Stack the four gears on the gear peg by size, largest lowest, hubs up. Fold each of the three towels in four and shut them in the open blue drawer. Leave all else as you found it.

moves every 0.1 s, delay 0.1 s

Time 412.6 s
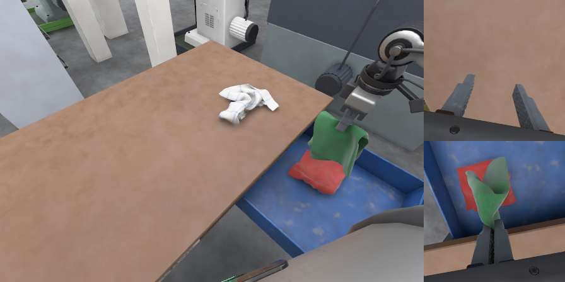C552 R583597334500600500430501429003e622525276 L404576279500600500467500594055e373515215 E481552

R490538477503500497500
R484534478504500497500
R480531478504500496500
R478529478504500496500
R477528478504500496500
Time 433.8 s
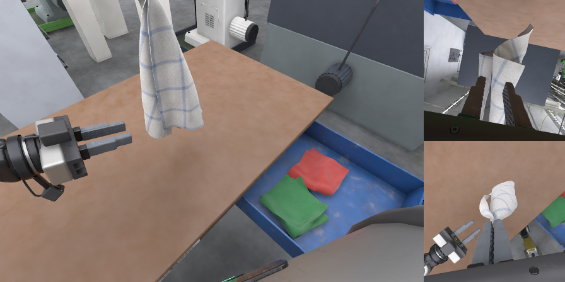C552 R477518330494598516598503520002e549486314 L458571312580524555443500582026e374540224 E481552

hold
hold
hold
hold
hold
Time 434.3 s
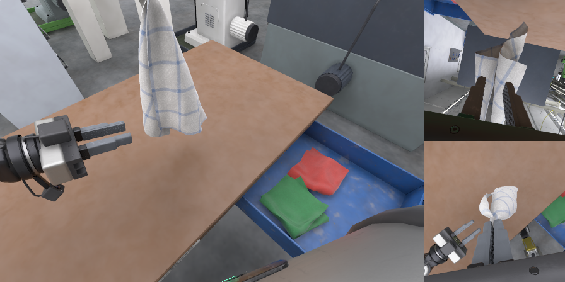C552 R477518330494598516598503520002e549486314 L458571312580524555443500582026e374540224 E481552

hold
hold
hold
hold
hold
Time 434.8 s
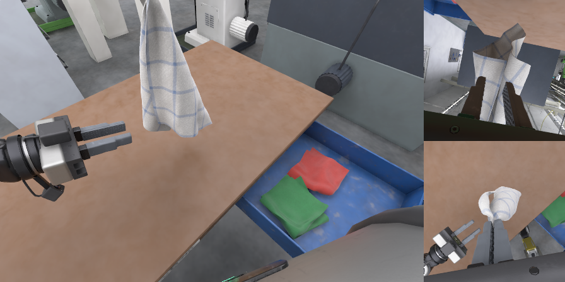C552 R477518330494598516598503520002e549486314 L458571312580524555443500582026e374540224 E481552

hold
hold
hold
hold
hold
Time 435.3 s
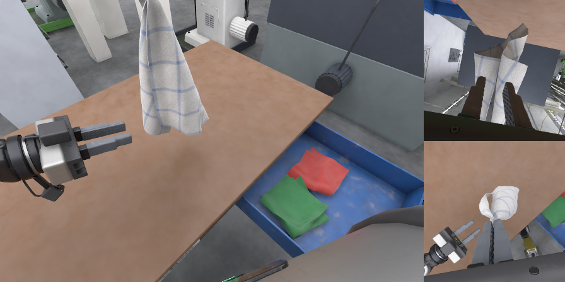C552 R477518330494598516598503520002e549486314 L458571312580524555443500582026e374540224 E481552

hold
hold
hold
hold
hold
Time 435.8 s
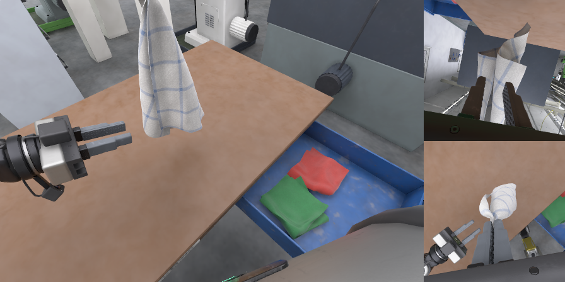C552 R477518330494598516598503520002e549486314 L458571312580524555443500582026e374540224 E481552

hold
hold
hold
hold
hold
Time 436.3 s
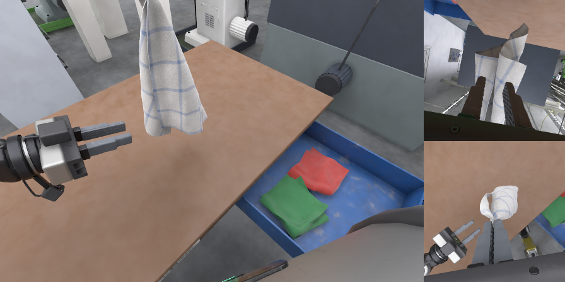C552 R477518330494598516598503520002e549486314 L458571312580524555443500582026e374540224 E481552

hold
hold
hold
hold
hold
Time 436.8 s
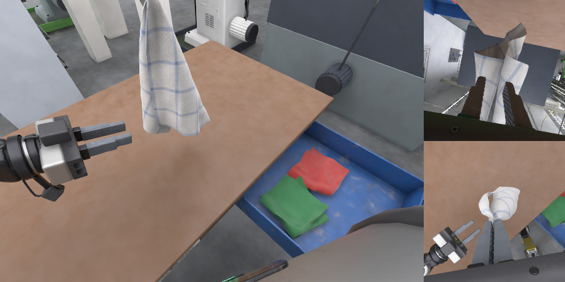C552 R477518330494598516598503520002e549486314 L458571312580524555443500582026e374540224 E481552

hold
L501500500500501500500
L503501500500502500500
L506503500500504500500
L511505500500506500500
L516506501500508500500
L519507501500508500500
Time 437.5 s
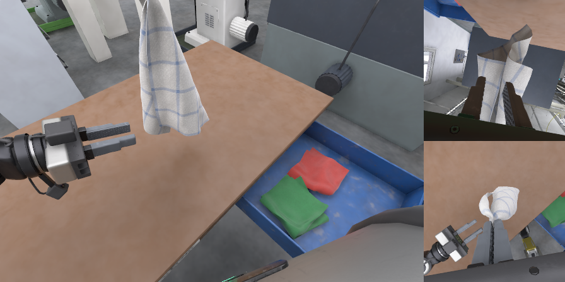C552 R477518330494598516598503520002e549486314 L461573312583524551448500585026e375541227 E481552

L518507502500507500500
L515505504500504500500
L512504506500502500500
L507502508
L503501509
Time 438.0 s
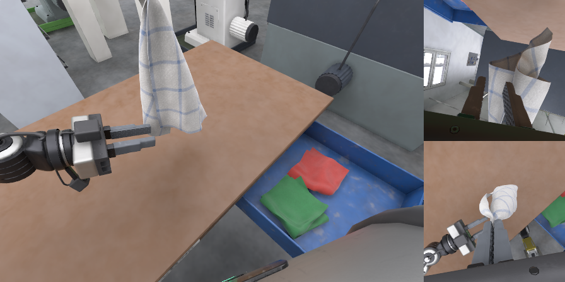C552 R477518330494598516598503520002e549486314 L470576314588524542457500590026e378545236 E481552

L500500509
L498500508
L498500506
L499500505
hold
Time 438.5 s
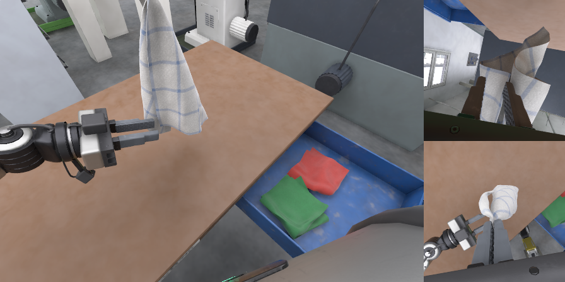C552 R477518330494598516598503520002e549486314 L470576318588524542457500590026e379545239 E481552

hold
L499500500
hold
hold
hold
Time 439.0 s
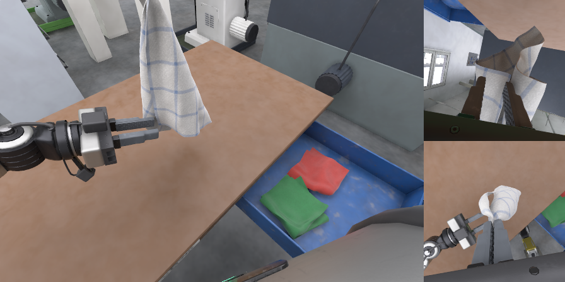C552 R477518330494598516598503520002e549486314 L470576319588524542457500590026e379545240 E481552

hold
hold
hold
hold
hold
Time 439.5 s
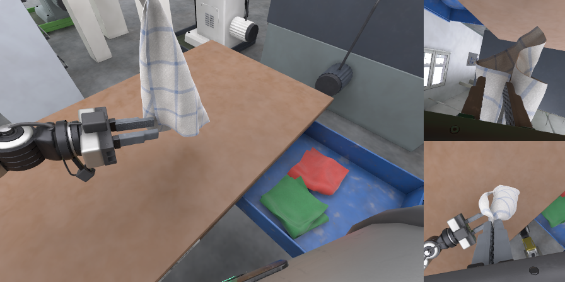C552 R477518330494598516598503520002e549486314 L470576319588524542457500590026e379545240 E481552

hold
hold
hold
hold
hold
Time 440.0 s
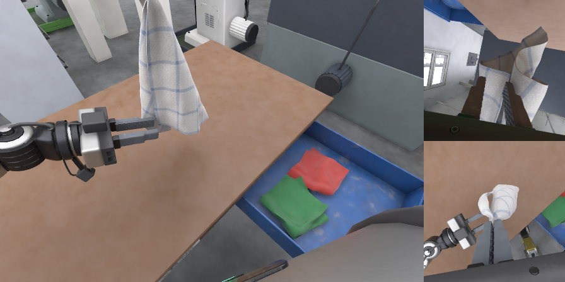C552 R477518330494598516598503520002e549486314 L470576319588524542457500590026e379545240 E481552

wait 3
L500500501
L499500503
L498499505
L497499507
L497499508
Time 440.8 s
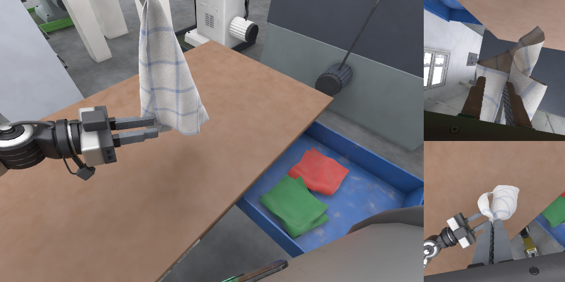C552 R477518330494598516598503520002e549486314 L469576320588524542457500590026e379545240 E481552

L497499508e502497506
L498499506
L499500504
hold
L499500501
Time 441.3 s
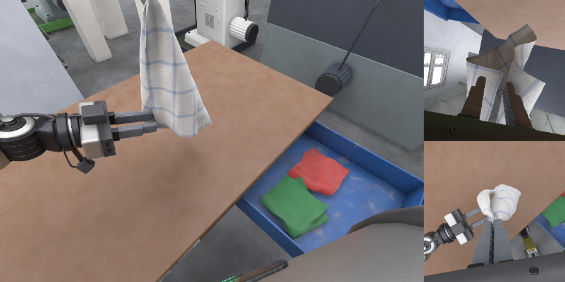C552 R477518330494598516598503520002e549486314 L468576323588524542457500590026e380545243 E481552

hold
hold
hold
hold
hold
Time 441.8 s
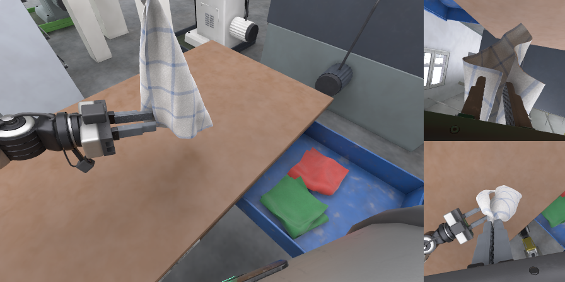C552 R477518330494598516598503520002e549486314 L468576324588524542457500590026e380545243 E481552

L502501500
L503501502
L506502503
L508503505
L509504505
L508504505
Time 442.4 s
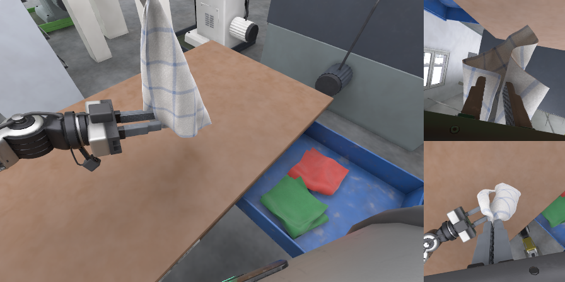C552 R477518330494598516598503520002e549486314 L471577325588524542457500590026e381546245 E481552

L507503504
L504502502
L502501501
hold
hold
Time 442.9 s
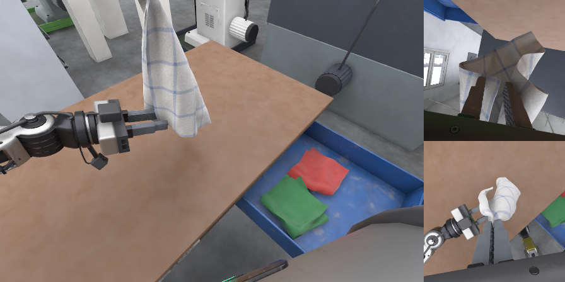C552 R477518330494598516598503520002e549486314 L473578327588524542457500590026e383547247 E481552

L500500500500500500490
L500500500500500500490
L500500500500500500484
hold
hold
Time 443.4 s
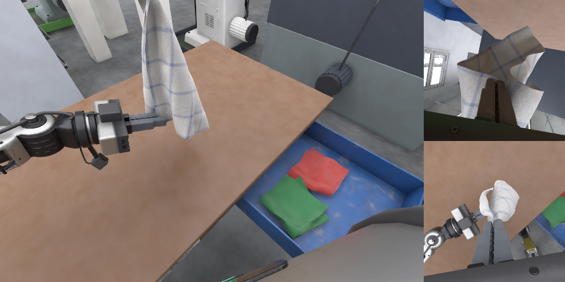C552 R477518330494598516598503520002e549486314 L473578327588524542457500590002e383547248 E481552

hold
hold
hold
hold
hold
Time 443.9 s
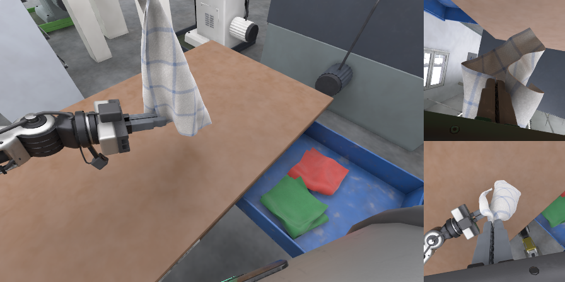C552 R477518330494598516598503520002e549486314 L473578327588524542457500590002e383547248 E481552

hold
hold
hold
hold
hold
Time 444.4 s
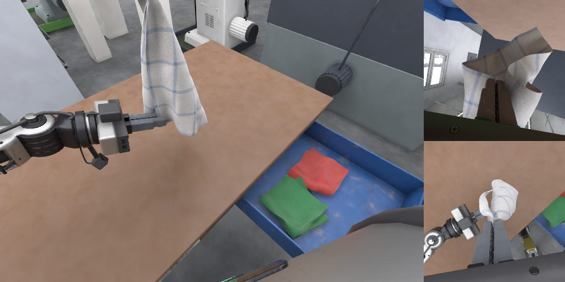C552 R477518330494598516598503520002e549486314 L473578327588524542457500590002e383547248 E481552

hold
hold
hold
hold
hold
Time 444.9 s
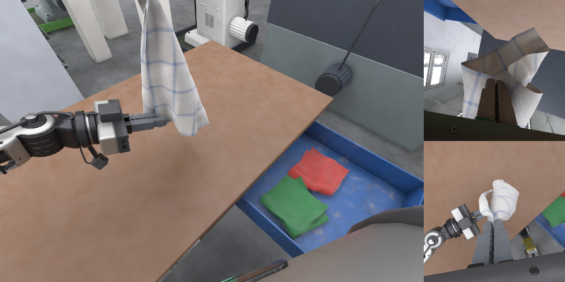C552 R477518330494598516598503520002e549486314 L473578327588524542457500590002e383547248 E481552

hold
hold
R501500499499504500500 L499499498
R502500499499508500500 L497499496499500501500
R503501498498512500500 L494498493499500503500
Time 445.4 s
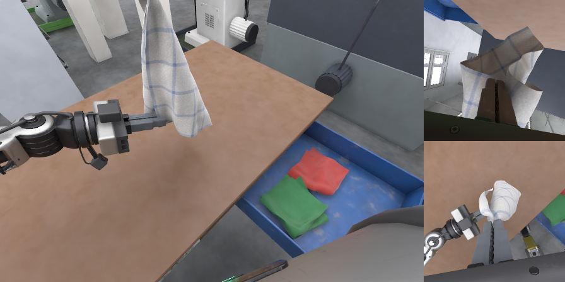C552 R478518329495599516599503516002e549486314 L473578326587524542457500590002e383547247 E481552

R504501497497516500500e500495497 L492496490499500504500
R505501496496522500500e501495496 L489495488498499504500
R506502495495528501500e501496497 L487494485497499505500
R507503495494533501500e504498498 L485493482496500507500
R509504494493536502500e507498499 L484492480496500508500
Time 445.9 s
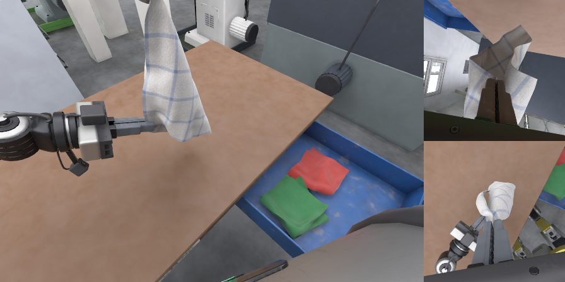C552 R480519328499600510597503476002e549484313 L467575320585533542456500590002e379539243 E481552

R510505494493537503500e512499499 L483490479496500509500
R510506494494537504500e515499499 L482489479495500510500
R509507495495538505500 L482488479494499511500
R509509495495538505500 L481487478494499512500
R509511494496538506500 L482485478494499513500
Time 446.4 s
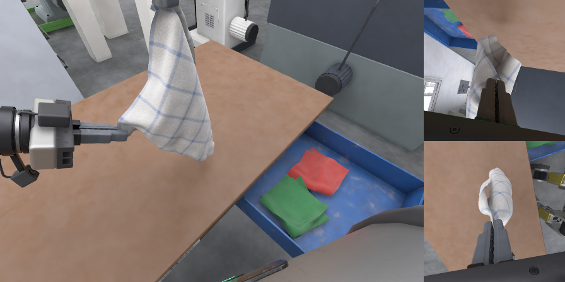C552 R485523325495600500559503419002e556484312 L458569308576551539454500589002e375521233 E481552

R509512493497538506500 L482483479493499513500
R509513493498538507500e525497493 L483482479492499514500e500485479
R507513493499538507500e524495491 L483481479492499514500e500491481
R506514492500538507500e521495490 L483480479492499515500
R505516491501538507500e518495489 L485478479492499516500
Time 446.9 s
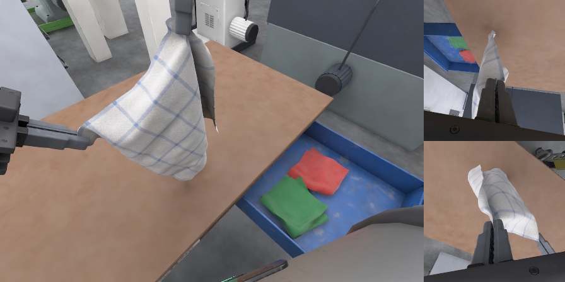C552 R489530321483599503493502400002e569483310 L448560296560573532452500588002e375510221 E481552

R504517489502538507500e514492488 L486477479491499517500
R503517488502538506500e508489488 L486477479490499517500
R502516488502535506500e502487488 L487477480491499516500
R501515489503531505500 L489479482492499515500
R500513490503525504500 L492482484492500512500
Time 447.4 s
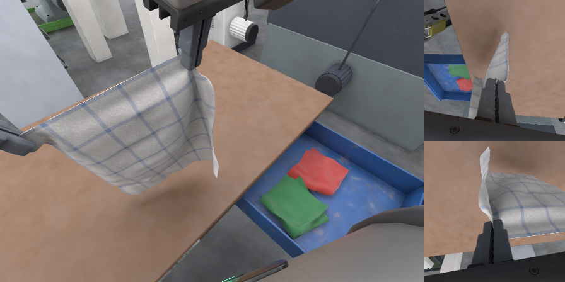C552 R491539315479596520432501427002e575479304 L441548285535591521450499587002e378499217 E481552

R500511491502520503500 L494486487493500510500
R501507494502515501500 L495490491495500508500
R501505497501510500500 L497493494497500505500
R501502499501506500500 L498496497
L498499499500500501500
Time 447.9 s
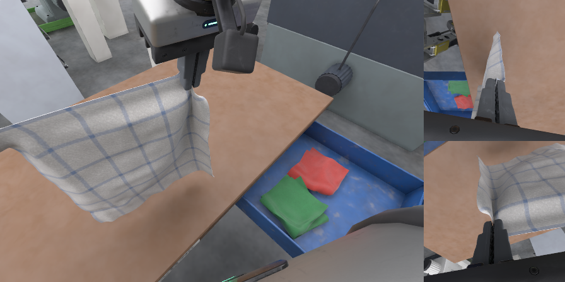C552 R491543311482594529414499448003e571473300 L439542280521597512450500586002e381492218 E481552

hold
L499500499
hold
hold
hold
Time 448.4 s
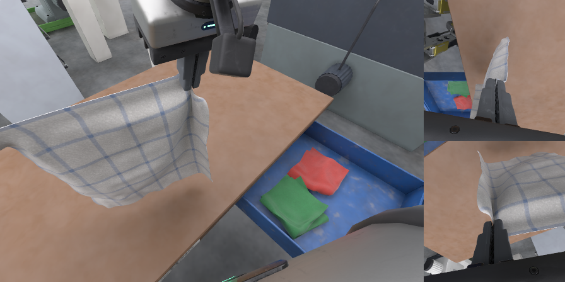C552 R491543311481594529414499449003e571473300 L439542280521597513450500586002e381492218 E481552

hold
hold
hold
hold
hold
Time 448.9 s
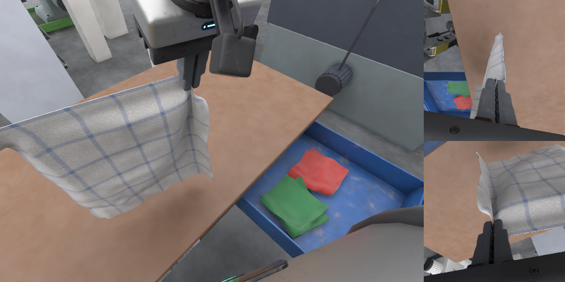C552 R491543311481594529414499449003e571473300 L439542280521597513450500586002e381492218 E481552

hold
hold
hold
hold
hold
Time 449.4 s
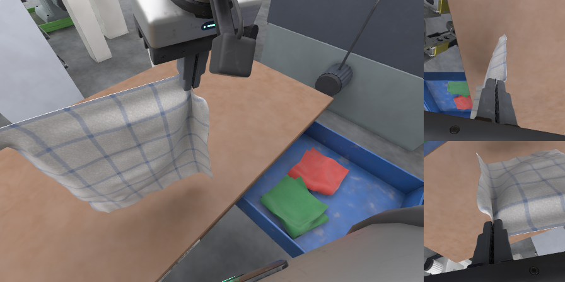C552 R491543311481594529414499449003e571473300 L439542280521597513450500586002e381492218 E481552

hold
hold
hold
hold
hold
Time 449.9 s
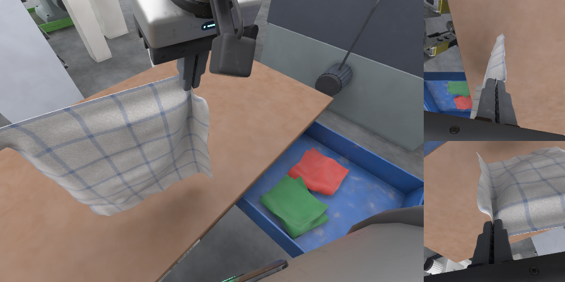C552 R491543311481594529414499449003e571473300 L439542280521597513450500586002e381492218 E481552

hold
hold
hold
hold
hold
hold
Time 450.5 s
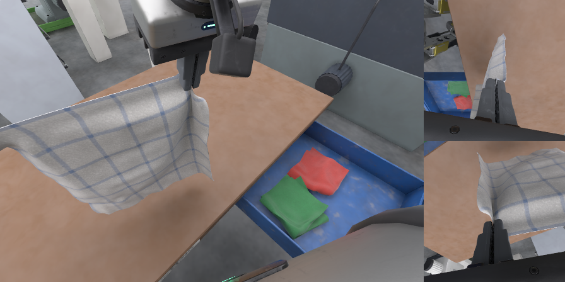C552 R491543311481594529414499449003e571473300 L439542280521597513450500586002e381492218 E481552

hold
hold
R501503503 L498503501
R500507505 L497506504
R498511509 L495510508
R495513514 L493513511
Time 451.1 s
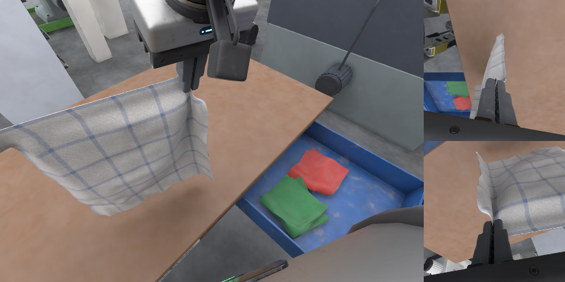C552 R490545312482594529414499449003e570473300 L438543281521597513450500586002e381492218 E481552

R492517519 L490517516501500501500
R490520523 L487521521502500501500
R488525527e480509513 L484525525502500502500e500504513
R485528530500500499500 L482528528503500502500e498509515
R484530532499500498500 L482530531503500502500e496515518
